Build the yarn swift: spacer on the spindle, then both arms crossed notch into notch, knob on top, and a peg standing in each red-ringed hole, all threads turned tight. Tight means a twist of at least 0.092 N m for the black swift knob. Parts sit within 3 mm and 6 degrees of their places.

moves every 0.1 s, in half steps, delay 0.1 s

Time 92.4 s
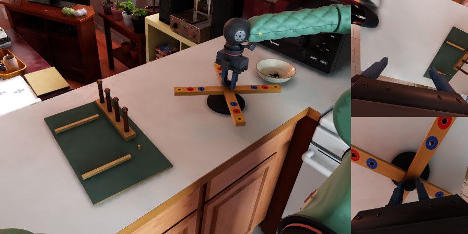C538 R556664506500600500561500421030e682599514 L373605397500600500573500569110e432580288

R502498498500556500500
R502498498500534500500e486494503
hold
hold
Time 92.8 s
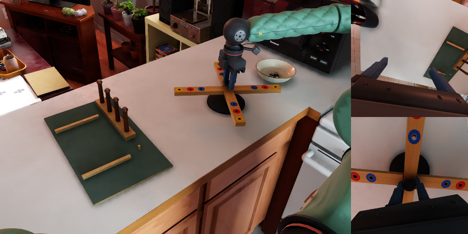C538 R556664506500600500538500407030e682598514 L373605397500600500573500569110e432579288

hold
R502498498500500500510
R502498498500500500509
hold
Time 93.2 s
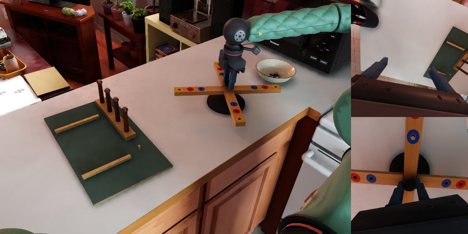C538 R556664506500600500537500407039e682598514 L373605397500600500573500569110e432580288

hold
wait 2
R502496500500454500500
R502496500500408500500e490510507
R502498500500386502500
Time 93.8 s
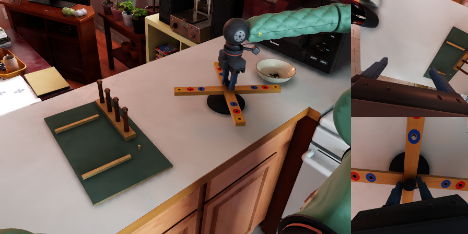C538 R556664506501600500564499423039e682599515 L373605397500600500573500569110e432580288

R502498498500382502500e488508505
R502498498500384500500
R502498498500382500500
R502498500500384500500e486512507
